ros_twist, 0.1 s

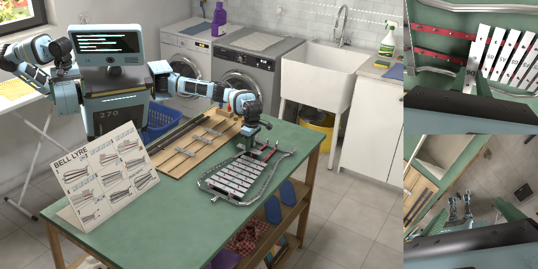R 361 -238 385, 0 0 -100, 0 -100 0, 110. L 591 516 87, 0 -1 -100, 54 -84 1, 24. Base. Camera 2046 -290 1145, -80 31 -51, 36 93 0

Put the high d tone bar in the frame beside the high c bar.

right_twist: {linear: {x: 0.000, y: 0.000, z: 0.000}, angular: {x: 0.00, y: 0.00, z: 0.00}}
right_gripper: {position: 0.110}
left_twist: {linear: {x: 0.034, y: 0.129, z: -0.059}, angular: {x: 0.00, y: 0.00, z: 0.00}}
left_gripper: {position: 0.000}
cmd_vel: {linear: {x: 0.000, y: 0.000}, angular: {z: 0.00}}
